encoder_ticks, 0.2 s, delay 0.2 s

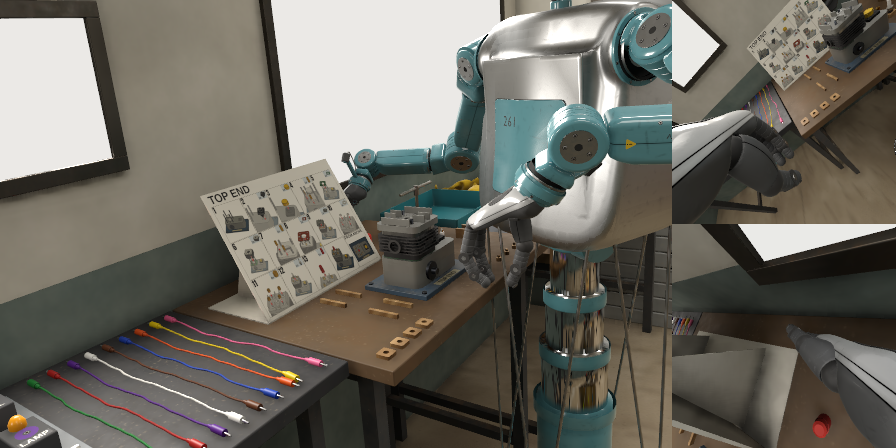R joints -15 33 45 79 81 -79 38, 312 -513 81, 37 85 -37, 52 -52 -68, 31, tips 55 104 74, 27 145 95, 5 154 100. L joints 32 72 -38 120 83 -56 -18, 390 269 190, 0 0 -100, -57 82 0, 18, tips 15 -30 124, 21 -63 126, 4 -63 126. Torso joints 424. Base. Camera 861 903 498, -34 -90 -26, -92 37 -10
1874,2426,2557,2947,2966,1154,2475,31,55,104,74,27,145,95,5,154,100,2414,2865,1611,3414,2996,1414,1839,18,15,-30,124,21,-63,126,4,-63,126,424,0,0,2048

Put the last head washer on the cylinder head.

1831,2419,2582,2974,2965,1142,2482,32,55,104,74,26,145,96,-1,156,96,2415,2864,1611,3414,2995,1413,1839,19,15,-30,124,21,-63,126,4,-64,126,424,0,0,2048
